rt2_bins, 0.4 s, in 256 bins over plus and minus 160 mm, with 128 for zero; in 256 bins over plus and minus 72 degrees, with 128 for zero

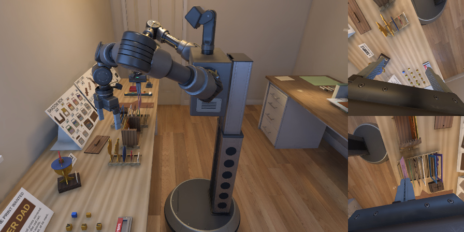R 457 -224 264, 0 0 -100, 100 6 0, 1. L 484 320 340, 0 1 -100, -77 63 1, 110. Base. Camera 187 1109 793, 2 -88 -47, -100 -3 1

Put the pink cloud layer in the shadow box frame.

0 144 199 131 128 128 128 255 128 128 128 128 128 128 0 128 128 128
